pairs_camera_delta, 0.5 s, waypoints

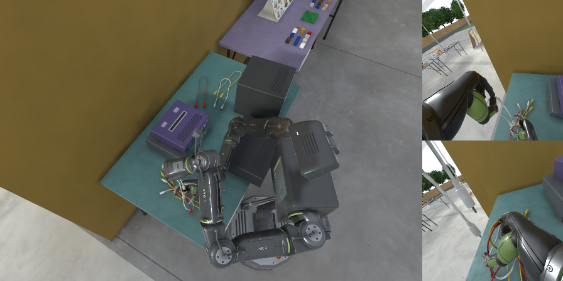R -151 297 1300, -48 88 6, -83 -47 29, 45, tips 14 6 121, 15 88 122, 6 43 74, -10 40 66, -21 39 59. L -144 110 985, -14 26 95, 98 -10 17, 0, tips 17 -38 107, 19 -51 108, 7 -46 63, -10 -43 56, -22 -42 51. Base. Camera 1391, 0 -51 -86

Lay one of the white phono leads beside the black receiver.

R: position x=+3 y=+3 z=+18 rotation rx=+6.5 ry=+3.9 rz=-2.3 grip=+5 thumb thumb_x=+3 thumb_y=-3 thumb_z=+3 index index_x=-1 index_y=+4 index_z=+3 middle middle_x=+0 middle_y=+0 middle_z=+0 ring ring_x=+0 ring_y=+1 ring_z=+1 little little_x=+0 little_y=+0 little_z=+1 | L: position x=+0 y=+0 z=+0 thumb thumb_x=+1 thumb_y=-9 thumb_z=-5 index index_x=+2 index_y=+9 index_z=-6 middle middle_x=+0 middle_y=+0 middle_z=+0 ring ring_x=+0 ring_y=+0 ring_z=+0 little little_x=+0 little_y=+0 little_z=+0 | base forward=+0 left=+0 turn_left=+0.0
